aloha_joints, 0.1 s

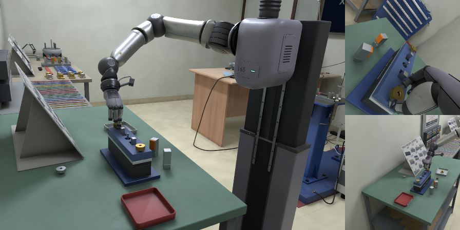R joints 113 66 39 94 142 43 101, 464 -249 107, 0 0 -100, 31 95 0, 11, tips 13 23 104, 13 57 106, 5 37 61, -8 34 54. Torso joints 826. Base. Camera 886 547 436, -61 -73 -31, -78 63 5
[1.971, 1.159, 0.674, 1.636, 2.470, 0.748, 1.756, 0.14, 0.013, 0.023, 0.104, 0.013, 0.057, 0.106, 0.005, 0.037, 0.061, -0.008, 0.034, 0.054, 0.826, 0.000, 0.000, 0.000]

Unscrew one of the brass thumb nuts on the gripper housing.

[1.842, 1.031, 0.787, 1.435, 2.552, 1.063, 1.375, 0.00, 0.014, 0.039, 0.100, 0.015, 0.038, 0.100, 0.005, 0.037, 0.058, -0.008, 0.034, 0.052, 0.826, 0.000, 0.000, 0.000]
